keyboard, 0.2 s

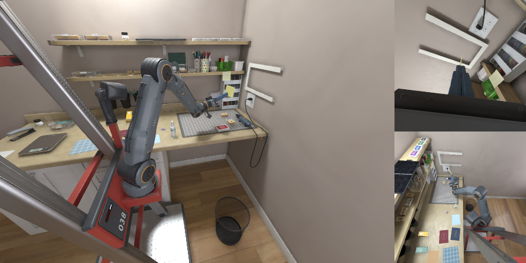R 210 296 1029, 84 -28 47, -37 33 87, 0. Camera 1351, 0 51 86, 100 1 0

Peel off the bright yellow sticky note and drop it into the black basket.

> d12 f24 s50 k4 j5
